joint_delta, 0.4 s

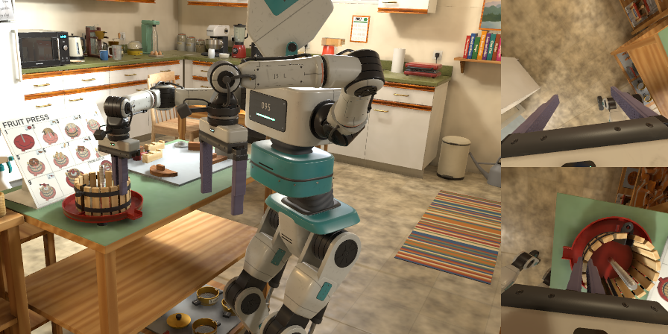R joints 88 30 -86 76 -92 93 19, 551 -177 90, 0 0 -100, 46 -89 0, 10. L joints -39 136 39 82 126 -86 21, 494 355 244, 0 0 -100, 0 -100 0, 128. Torso joints 317. Base. Camera 970 1216 630, -51 -80 -30, -85 53 4

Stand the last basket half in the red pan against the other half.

R500503501494500501491490 B500500500
